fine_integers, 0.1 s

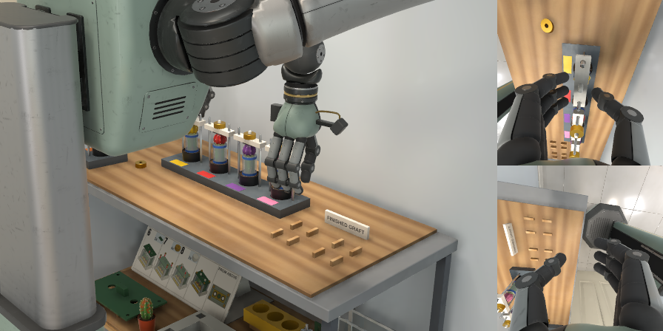R 339 -128 1058, -4 -2 -100, -98 -21 4, 44, tips 0 -32 145, 23 29 146, 0 30 147, -23 29 146. L 574 460 1001, -6 1 -100, 100 0 -6, 35, tips 0 27 144, 23 -26 147, 0 -25 146, -23 -25 147. Base. Camera -599 -998 1578, 64 68 -36, 73 -68 1
33917,-12790,105833,24134,-19531,-306,4357,0,-3153,14544,2303,2937,14629,0,2974,14658,-2303,2914,14637,57447,45968,100082,-21878,-21837,633,3465,0,2694,14444,2303,-2557,14681,0,-2541,14641,-2303,-2549,14679,0,0,0

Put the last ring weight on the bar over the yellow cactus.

33899,-12825,105837,24142,-19537,-310,4362,0,-3166,14539,2303,2866,14635,0,2998,14613,-2303,2886,14639,55930,47425,103252,-22157,-21542,644,4263,0,3116,14434,2303,-2981,14674,0,-2884,14635,-2303,-2974,14673,-1,2,-4
